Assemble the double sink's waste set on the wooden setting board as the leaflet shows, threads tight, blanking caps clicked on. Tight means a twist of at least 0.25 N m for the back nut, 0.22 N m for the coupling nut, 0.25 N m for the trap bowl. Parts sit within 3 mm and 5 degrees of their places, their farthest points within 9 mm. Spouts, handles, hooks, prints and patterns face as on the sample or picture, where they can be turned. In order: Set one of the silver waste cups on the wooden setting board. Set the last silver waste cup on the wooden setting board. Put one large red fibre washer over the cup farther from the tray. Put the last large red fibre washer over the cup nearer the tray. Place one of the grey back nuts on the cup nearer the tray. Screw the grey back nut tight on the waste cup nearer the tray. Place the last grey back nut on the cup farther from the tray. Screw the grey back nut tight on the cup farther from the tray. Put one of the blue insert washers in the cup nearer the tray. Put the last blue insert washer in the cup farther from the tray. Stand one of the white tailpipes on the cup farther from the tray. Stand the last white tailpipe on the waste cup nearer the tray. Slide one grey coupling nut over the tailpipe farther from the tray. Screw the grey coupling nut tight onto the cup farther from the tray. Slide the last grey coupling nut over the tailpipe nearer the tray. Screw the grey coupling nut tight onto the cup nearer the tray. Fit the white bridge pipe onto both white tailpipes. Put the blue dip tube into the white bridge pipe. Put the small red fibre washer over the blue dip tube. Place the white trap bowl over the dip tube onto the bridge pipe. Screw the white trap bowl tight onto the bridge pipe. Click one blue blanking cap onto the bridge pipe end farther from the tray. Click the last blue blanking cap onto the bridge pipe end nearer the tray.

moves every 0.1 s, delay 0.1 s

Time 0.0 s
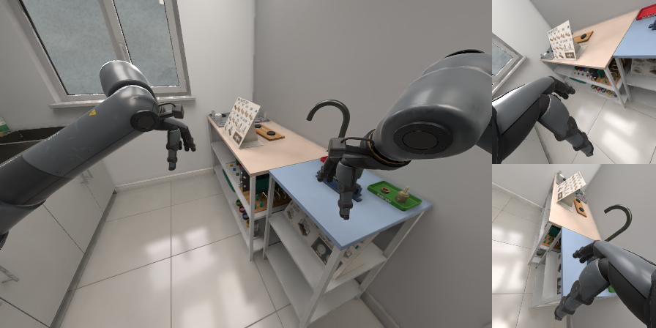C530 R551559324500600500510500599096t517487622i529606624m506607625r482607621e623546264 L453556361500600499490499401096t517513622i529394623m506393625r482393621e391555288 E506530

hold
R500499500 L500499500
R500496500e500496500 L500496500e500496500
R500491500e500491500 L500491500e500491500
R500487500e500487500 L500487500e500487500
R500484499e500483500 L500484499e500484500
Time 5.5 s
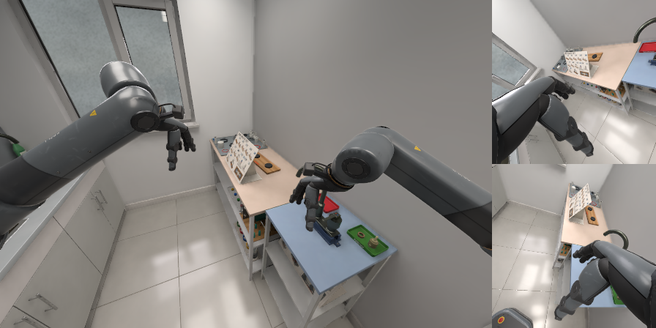C530 R537593336474593476497524597096t517487622i529606623m506607625r482607621e616577272 L453556361500600499490499401096t517513622i529394623m506393625r482393621e391555288 E506530

R462595498486501519500e473569485
R457598487487502519500e469569476
R453594477488504518500e465564469
R450590467487505516500e461558463
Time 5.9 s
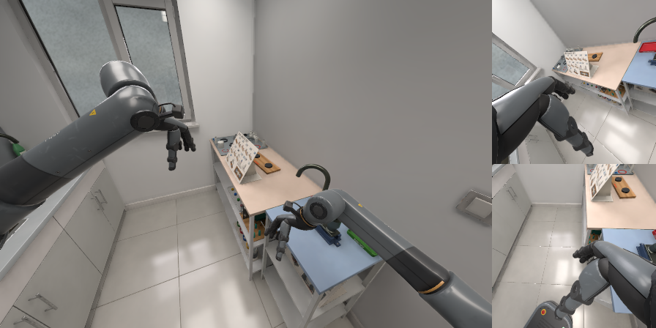C530 R519633333449575458488543590096t517487622i529606623m506607625r482607621e602605263 L453556361500600499490499401096t517513622i529394623m506393625r482393621e391555288 E506530

R449579461488506515500e459549459
R450567458490506513500e460539458
R453555458492506511500e463530461
R457544460493505509500e467523465
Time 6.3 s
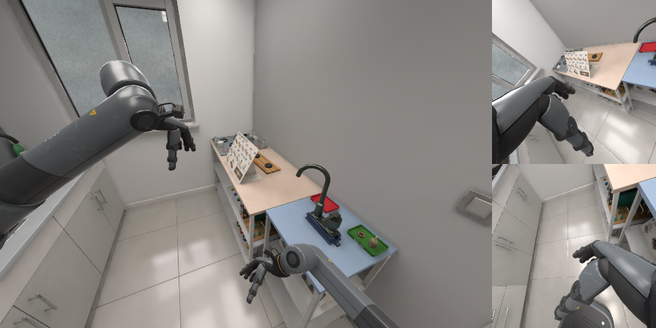C530 R497665316432555451485555582096t517487622i529606623m506607625r482607621e585623246 L453556361500600499490499401096t517513622i529394623m506393625r482393621e391555288 E506530

R465531468494504507500e472516472
R474520476495503505500e479510479
R484511485498503503500e487505487
R493505493e495502493
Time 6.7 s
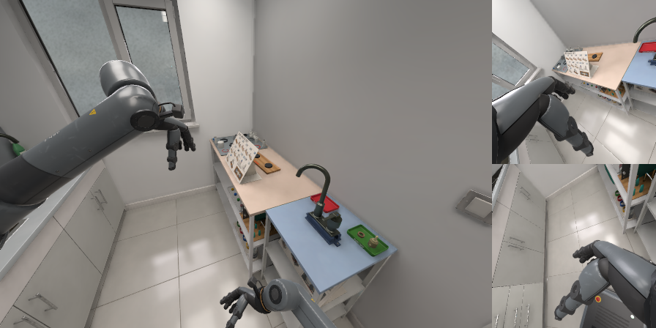C530 R484676303425543451484560578096t517487622i529606623m506607625r482607621e576628237 L453556361500600499490499401096t517513622i529394623m506393625r482393621e391555288 E506530

hold
hold
hold
hold
R502506500500500499500
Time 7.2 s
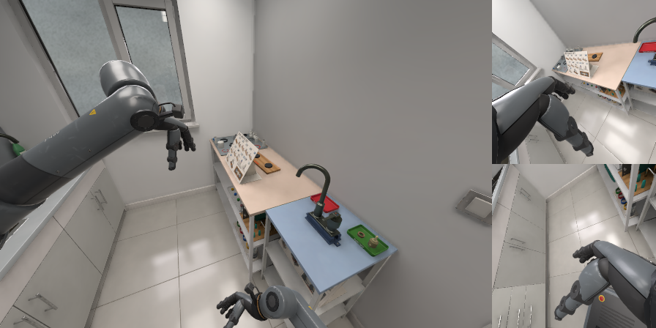C530 R482677302424543452484560578096t517487622i529606623m506607625r482607621e576628236 L453556361500600499490499401096t517513622i529394623m506393625r482393621e391555288 E506530

R509525500501503496500e498501494
R522554497504507491500e495502484
R536582488506509485500e493502476
R549601470508508479500e492502470
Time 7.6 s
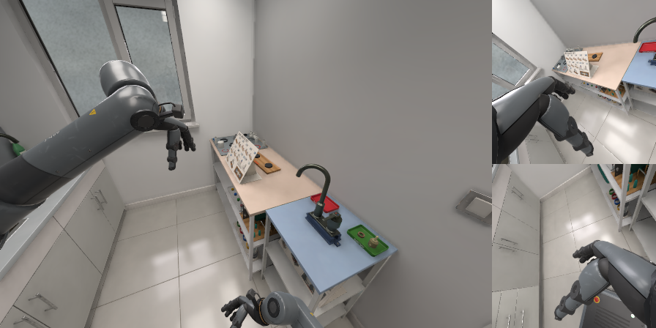C530 R489694302425552458495558581096t517487622i529606623m506607625r482607621e574629231 L453556361500600499490499401096t517513622i529394623m506393625r482393621e391555288 E506530

R557607449508505476500e491501466
R558600430507501475500e490499465
R550580423505497477500e490498469
R538558429503495482500e491498475
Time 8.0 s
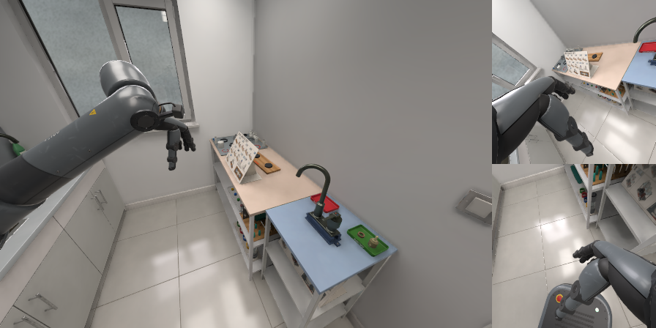C530 R513737279446578468516547587096t517487622i529606623m506607625r482607621e571629217 L453556361500600499490499401096t517513622i529394623m506393625r482393621e391555288 E506530

R523534450501495489500e493498483
R510514477500498495500e495499492
R503504493500499498500
hold
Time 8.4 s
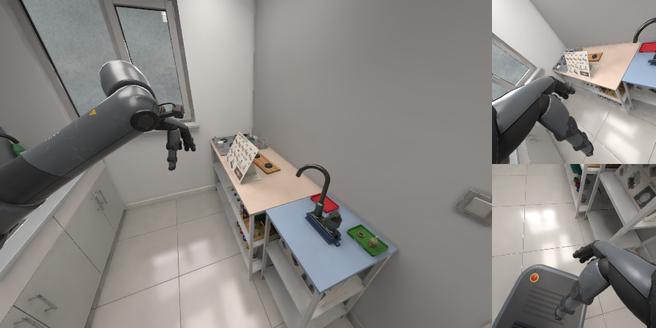C530 R522750262458585467518543588096t517487622i529606623m506607625r482607621e569628213 L453556361500600499490499401096t517513622i529394623m506393625r482393621e391555288 E506530

hold
L491508497500499500500
L481517494500497500500
R500500500 L471525492500496500500
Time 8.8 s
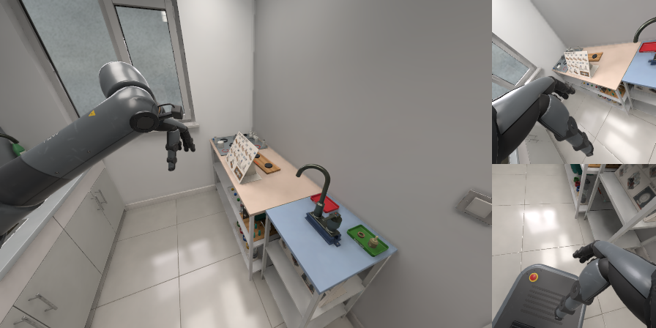C530 R522750262459585467518543589096t517487622i529606623m506607625r482607621e569628213 L450558360500600499491499400096t517513622i529394623m506393625r482393621e387556283 E506530

L464530491500495500500
L462533491500495500500
L462533491500495500500
L463533491500495500500
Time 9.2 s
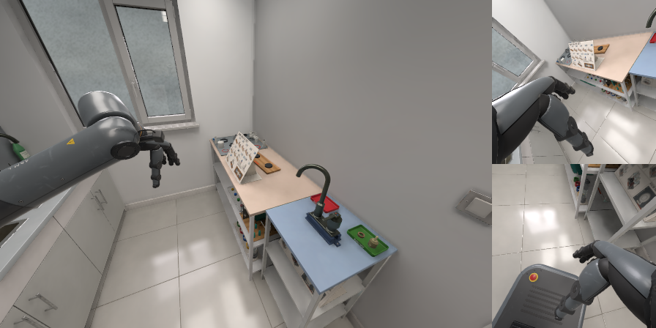C530 R522750262459585467518543589096t517487622i529606623m506607625r482607621e569628213 L436571357500600499498500400096t517513622i529394623m506393625r482393621e379558266 E506530

L462534490500494501500
L461535490500494501500
L460535491500494500500
L460535491499495500500
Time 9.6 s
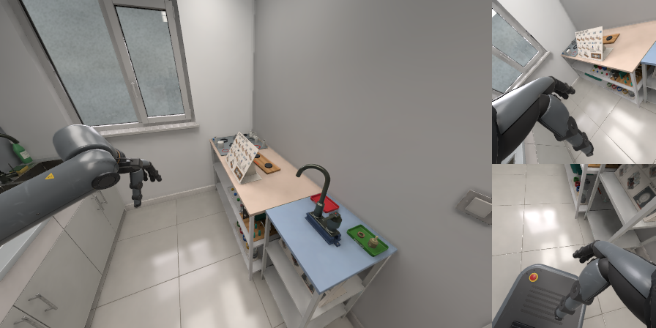C530 R522750262459585467518543589096t517487622i529606623m506607625r482607621e569628213 L419586352500600500507500400096t517513622i529394623m506393625r482393621e376569252 E506530

L462534490499495501500
L463533491500494501500
L464532491500495500500
L469527492500496500500
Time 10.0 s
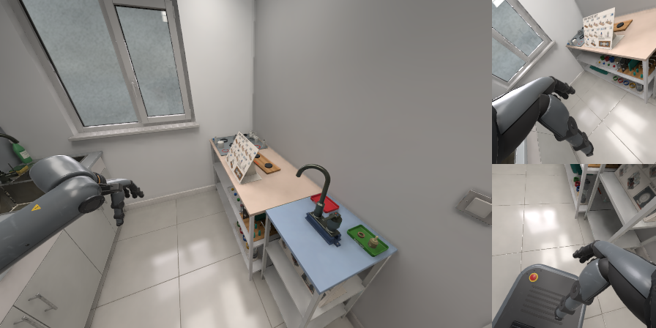C530 R522750262459585467518543589096t517487622i529606623m506607625r482607621e569628213 L402600348500600500515500401096t517513622i529394623m506393625r482393621e378580240 E506530

L474523494500496501500
L482517496500497501500
L488512497
L494505498500499500500
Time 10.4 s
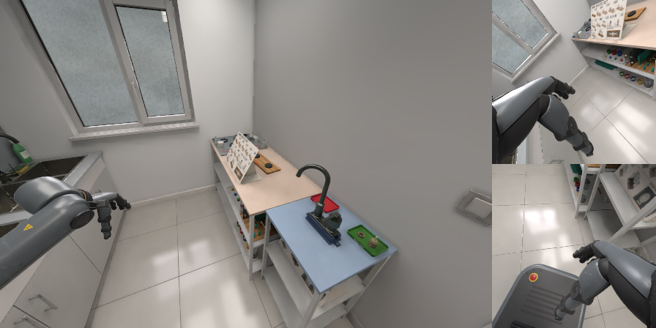C530 R522750262459585467518543589096t517487622i529606623m506607625r482607621e569628213 L392609345500600500519500402096t517513622i529394623m506393625r482393621e380583235 E506530

hold
hold
hold
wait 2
Lr500502500
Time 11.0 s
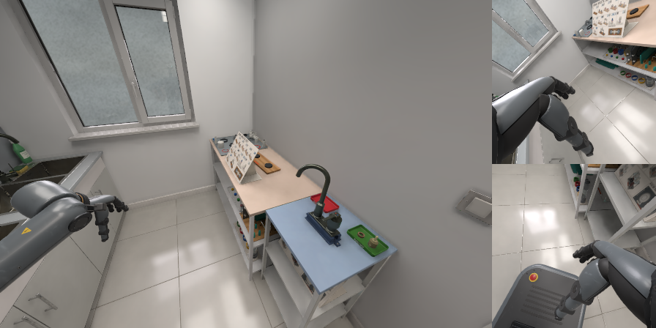C530 R522750262459585467518543589096t517487622i529606623m506607625r482607621e569628213 L391610345500600500520500402096t517513622i529394623m506393625r482393621e379584234 E506530

L500500500r502520501
Lr504551488
Lr505562459
Lr503544450
hold
